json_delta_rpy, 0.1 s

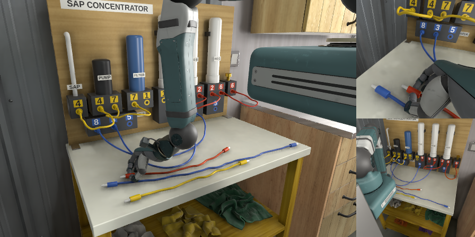R 483 287 -1, 6 55 -83, 99 -11 0, 4, tips 19 31 107, 19 56 109, 7 43 74. Camera -136 478 404, 82 -48 -32, -51 -86 1

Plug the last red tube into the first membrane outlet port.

{"arm": {"position": {"x": 0.8, "y": -1.0, "z": 12.7}, "rotation": {"roll": 0.4, "pitch": 0.7, "yaw": -1.0}, "grip": 0.00, "thumb": {"thumb_x": 0.1, "thumb_y": 4.1, "thumb_z": -2.9}, "index": {"index_x": 0.6, "index_y": -3.5, "index_z": -2.7}}}
